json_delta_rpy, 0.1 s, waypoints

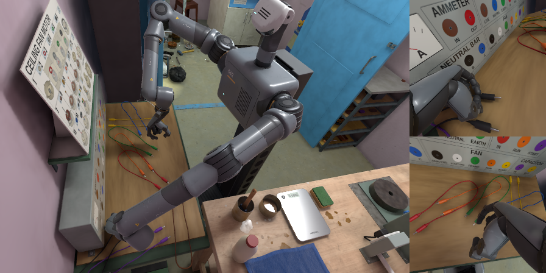R 399 -120 119, -26 49 -83, 61 -59 -53, 18, tips 17 22 107, 26 70 109, 6 44 75, -13 40 67. L 672 163 22, -11 -22 -97, -69 72 -9, 0, tips 16 -35 107, 24 -49 108, 6 -44 72, -13 -40 64. Base. Camera 671 541 951, -42 -53 -74, -87 47 16

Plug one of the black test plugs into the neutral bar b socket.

{"right": {"position": {"x": -0.5, "y": 0.0, "z": 1.0}, "rotation": {"roll": 0.5, "pitch": -0.1, "yaw": -0.5}, "thumb": {"thumb_x": -0.1, "thumb_y": -0.2, "thumb_z": 0.1}, "index": {"index_x": -0.4, "index_y": 0.1, "index_z": 0.0}, "middle": {"middle_x": 0.0, "middle_y": 0.0, "middle_z": 0.3}, "ring": {"ring_x": 0.0, "ring_y": 0.0, "ring_z": 0.1}}, "left": {"position": {"x": -0.1, "y": 0.0, "z": 14.0}, "rotation": {"roll": -0.1, "pitch": 0.0, "yaw": 0.0}, "thumb": {"thumb_x": 1.7, "thumb_y": -3.9, "thumb_z": -1.4}, "index": {"index_x": 0.0, "index_y": 4.3, "index_z": -2.5}, "middle": {"middle_x": 0.0, "middle_y": 0.0, "middle_z": -2.3}, "ring": {"ring_x": 0.0, "ring_y": 0.0, "ring_z": -2.3}}}
